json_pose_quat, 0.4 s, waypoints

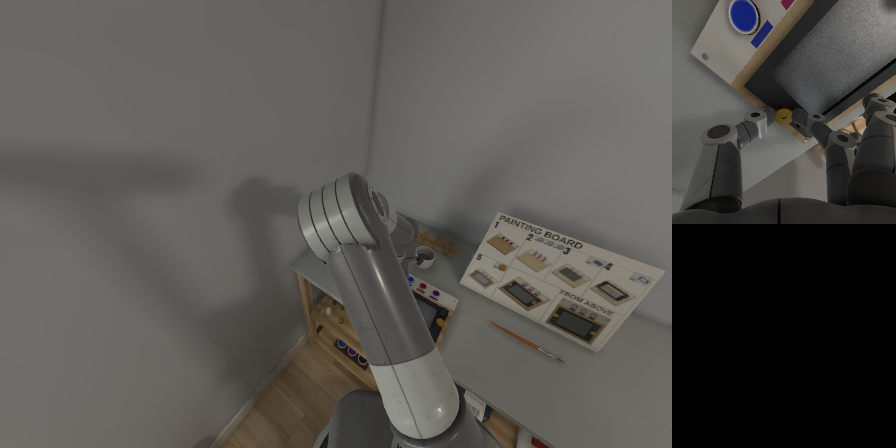R 518 39 48, -2 -1 -100, -98 -21 2, 20, tips 0 -23 176, 30 107 170, 0 20 178, -30 108 170. Base. Camera 23 166 807, 73 9 -68, 12 -99 0
{"arm": {"position": [0.518, 0.039, 0.048], "rotation": [0.011, 0.777, -0.629, -0.005], "gripper": 0.020, "thumb": [0.000, -0.023, 0.176], "index": [0.030, 0.107, 0.170], "middle": [0.000, 0.020, 0.178], "ring": [-0.030, 0.108, 0.170]}, "base": [0.000, 0.000, 0.000]}

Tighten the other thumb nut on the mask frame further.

{"arm": {"position": [0.518, 0.040, 0.048], "rotation": [0.011, 0.783, -0.622, -0.004], "gripper": 0.018, "thumb": [0.000, -0.024, 0.176], "index": [0.030, 0.109, 0.169], "middle": [0.000, 0.021, 0.178], "ring": [-0.030, 0.109, 0.169]}}
